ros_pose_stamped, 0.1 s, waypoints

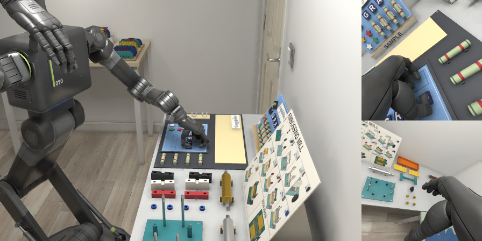R 426 -408 548, -1 0 -100, 100 0 -1, 96, tips 15 -12 123, 21 106 124, 4 106 125, -13 107 122, -28 104 102. L 469 238 -1, 0 0 -100, -93 -37 0, 18, tips 17 -24 106, 17 -70 108, 6 -44 74, -10 -41 66, -22 -39 59. Base. Camera 1080 -1048 818, -42 80 -44, 89 45 -2
right_pose: {position: {x: 0.4257, y: -0.4083, z: 0.5483}, orientation: {x: -0.706, y: -0.708, z: 0.002, w: 0.002}}
right_gripper: {position: 0.0960}
right_thumb: {thumb_x: 0.0150, thumb_y: -0.0120, thumb_z: 0.1231}
right_index: {index_x: 0.0211, index_y: 0.1056, index_z: 0.1242}
right_middle: {middle_x: 0.0040, middle_y: 0.1063, middle_z: 0.1253}
right_ring: {ring_x: -0.0125, ring_y: 0.1067, ring_z: 0.1216}
right_little: {little_x: -0.0281, little_y: 0.1044, little_z: 0.1022}
left_pose: {position: {x: 0.4695, y: 0.2378, z: -0.0012}, orientation: {x: -0.828, y: 0.560, z: -0.003, w: 0.000}}
left_gripper: {position: 0.0178}
left_thumb: {thumb_x: 0.0170, thumb_y: -0.0240, thumb_z: 0.1058}
left_index: {index_x: 0.0168, index_y: -0.0701, index_z: 0.1078}
left_middle: {middle_x: 0.0061, middle_y: -0.0436, middle_z: 0.0738}
left_ring: {ring_x: -0.0103, ring_y: -0.0406, ring_z: 0.0662}
left_little: {little_x: -0.0216, little_y: -0.0387, little_z: 0.0593}
base: {forward: 0.0000, left: 0.0000, turn_left: 0.000}

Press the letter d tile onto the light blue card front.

right_pose: {position: {x: 0.4254, y: -0.4079, z: 0.5485}, orientation: {x: -0.707, y: -0.707, z: 0.000, w: 0.000}}
left_pose: {position: {x: 0.4683, y: 0.2376, z: -0.0058}, orientation: {x: -0.829, y: 0.560, z: -0.002, w: 0.000}}
left_gripper: {position: 0.0186}
left_thumb: {thumb_x: 0.0171, thumb_y: -0.0240, thumb_z: 0.1062}
left_index: {index_x: 0.0166, index_y: -0.0706, index_z: 0.1080}
left_middle: {middle_x: 0.0061, middle_y: -0.0437, middle_z: 0.0737}
left_ring: {ring_x: -0.0104, ring_y: -0.0403, ring_z: 0.0658}
left_little: {little_x: -0.0213, little_y: -0.0387, little_z: 0.0595}
base: {forward: -0.0002, left: 0.0003, turn_left: 0.000}
